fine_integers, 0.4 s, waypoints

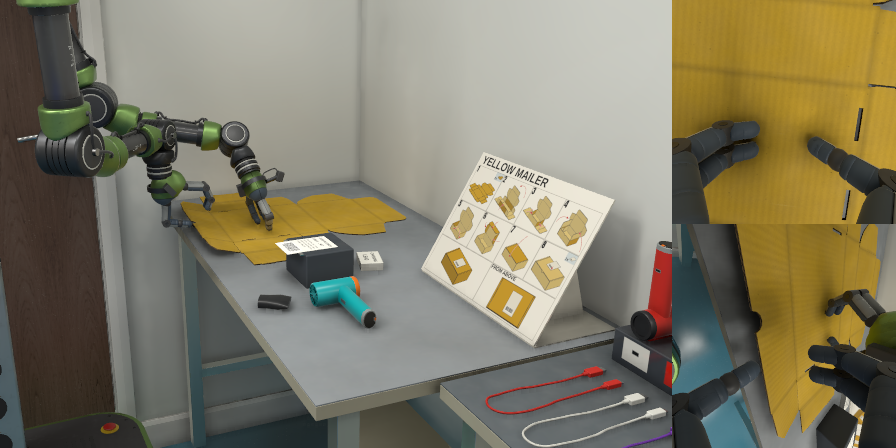R 405 41 847, 65 -5 -75, 75 -5 66, 46, tips 0 -32 129, 12 31 131, -12 31 130. L 571 23 806, 27 3 -96, -5 -100 -4, 46, tips 0 31 129, 12 -31 131, -12 -32 131. Base. Camera -80 -1746 1429, 41 86 -31, 90 -43 0
40482,4114,84660,18587,17321,6469,4621,0,-3203,12937,1151,3122,13108,-1152,3133,13027,57148,2311,80628,-30761,809,-4221,4586,0,3138,12921,1152,-3134,13084,-1151,-3181,13067,0,0,0

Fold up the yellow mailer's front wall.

40812,4011,82789,18349,17070,6752,4602,0,-3234,12944,1151,3080,13028,-1151,3116,13057,56700,2465,79566,-30555,897,-4060,5528,0,4108,13320,1151,-3083,13074,-1151,-3242,13077,-11,1,1
